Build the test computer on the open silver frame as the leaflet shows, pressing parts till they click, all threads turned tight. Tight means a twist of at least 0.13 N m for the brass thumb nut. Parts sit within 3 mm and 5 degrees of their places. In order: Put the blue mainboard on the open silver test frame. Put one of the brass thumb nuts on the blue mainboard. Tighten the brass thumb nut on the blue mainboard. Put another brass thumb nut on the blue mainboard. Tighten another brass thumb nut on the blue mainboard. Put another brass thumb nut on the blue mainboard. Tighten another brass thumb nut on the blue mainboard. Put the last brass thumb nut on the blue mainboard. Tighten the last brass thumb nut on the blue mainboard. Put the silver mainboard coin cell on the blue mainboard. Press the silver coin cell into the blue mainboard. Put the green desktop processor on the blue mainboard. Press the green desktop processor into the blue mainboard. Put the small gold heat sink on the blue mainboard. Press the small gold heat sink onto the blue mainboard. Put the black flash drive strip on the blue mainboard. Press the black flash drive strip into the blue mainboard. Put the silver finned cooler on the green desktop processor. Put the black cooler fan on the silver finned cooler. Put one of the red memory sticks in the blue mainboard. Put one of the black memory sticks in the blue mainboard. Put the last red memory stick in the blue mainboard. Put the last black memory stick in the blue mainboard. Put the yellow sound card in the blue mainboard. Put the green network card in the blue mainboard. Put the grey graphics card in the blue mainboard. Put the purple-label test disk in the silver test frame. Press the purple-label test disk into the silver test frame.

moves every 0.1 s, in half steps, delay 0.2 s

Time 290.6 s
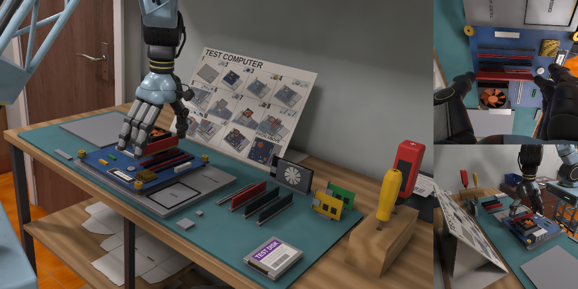C523 R473604498500600500435500424124t500424676i530594676m500571678r470597676e469467404

R499518499
R500510500
R500504500
hold
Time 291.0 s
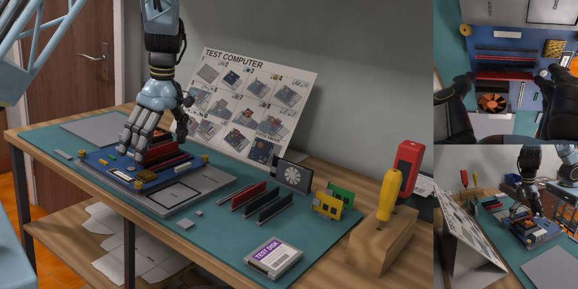C523 R473607498499600500435500424124t500424676i530594676m500571678r470597676e471469405

hold
hold
R501506499
R501512499
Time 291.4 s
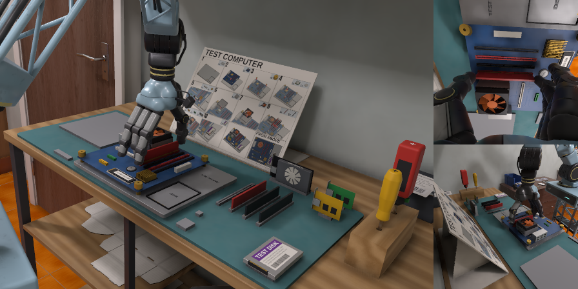C523 R473607498499600500435500424124t500424676i530594676m500571678r470597676e471469405

R500516500
R500518500
R500520500
R500520500
